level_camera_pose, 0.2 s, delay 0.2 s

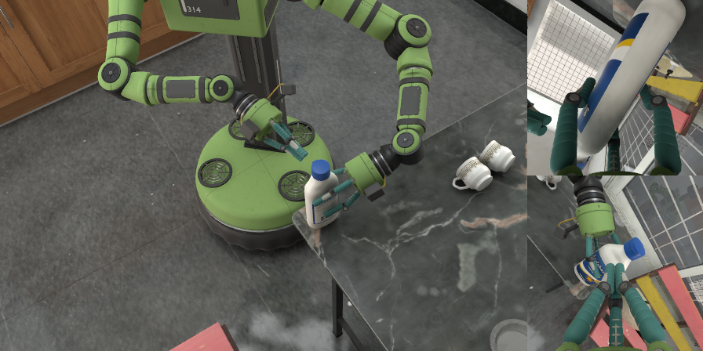R -22 889 690, 70 34 -63, 15 -93 -33, 2. L 10 975 619, -88 34 -33, 45 81 -36, 67. Camera 1082, -10 81 58, 99 12 0
R494722422570534437515407467002 L502744405412534467545581464067

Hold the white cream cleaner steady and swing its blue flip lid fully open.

R497723420570534437515407467000 L502745405412534468545582463057
